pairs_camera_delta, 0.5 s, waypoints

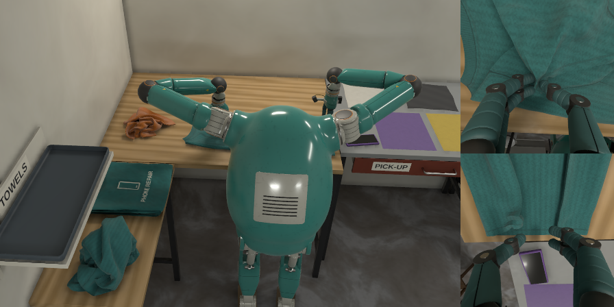R 439 -143 2051, -1 78 62, 4 -62 78, 36, tips 0 -27 146, 12 26 147, -12 26 146. L -53 -109 2080, -1 77 64, 100 4 -3, 5, tips 0 12 144, 12 -10 146, -12 -10 146. Base. Camera 2074, 0 -78 -63

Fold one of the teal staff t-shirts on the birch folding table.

R: grip=+1 thumb thumb_x=+0 thumb_y=+0 thumb_z=+0 index index_x=+0 index_y=+1 index_z=+0 middle middle_x=+0 middle_y=+0 middle_z=+0 | L: position x=+0 y=+3 z=+1 grip=+32 thumb thumb_x=+0 thumb_y=+15 thumb_z=+1 index index_x=+0 index_y=-17 index_z=+1 middle middle_x=+0 middle_y=-16 middle_z=+0 | base forward=+0 left=+0 turn_left=+0.0
